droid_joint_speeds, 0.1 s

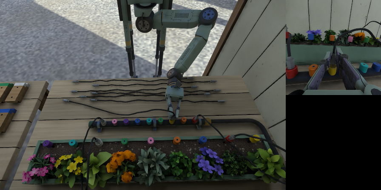R joints -79 100 117 122 42 -44 41, 824 116 97, 99 -16 2, -16 -98 7, 14. Torso joints 596. Base. Camera 1123 -18 716, -56 -1 -83, 1 100 -2

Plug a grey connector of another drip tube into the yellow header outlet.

[0.04, -0.13, 0.08, -0.07, 0.10, -0.02, 0.01, 1.00, -0.001, 0.000, 0.000, 0.00]
